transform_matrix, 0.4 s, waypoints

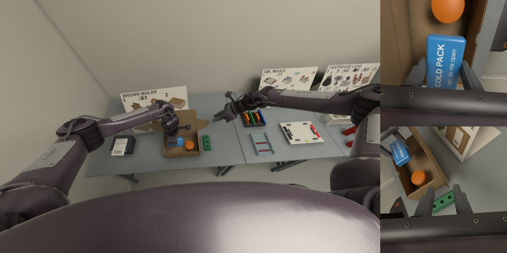R 541 -188 230, 14 65 -74, 89 -41 -20, 32. L 462 58 127, 0 0 -100, -100 2 0, 54. Base. Camera 126 -9 828, 53 -4 -85, -8 -100 0
right matrix: 0.435 0.890 0.139 0.541 0.635 -0.413 0.653 -0.188 0.638 -0.196 -0.745 0.230; gripper: 0.032
left matrix: -0.024 -1.000 -0.004 0.462 -1.000 0.024 0.002 0.058 -0.002 0.004 -1.000 0.127; gripper: 0.054
base: 0.000 0.000 0.000

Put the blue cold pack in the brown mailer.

right matrix: 0.022 1.000 0.013 0.548 0.693 -0.024 0.721 -0.175 0.721 -0.007 -0.693 0.198
left matrix: -0.018 -1.000 0.004 0.462 -1.000 0.018 -0.003 0.059 0.003 -0.004 -1.000 0.128; gripper: 0.050
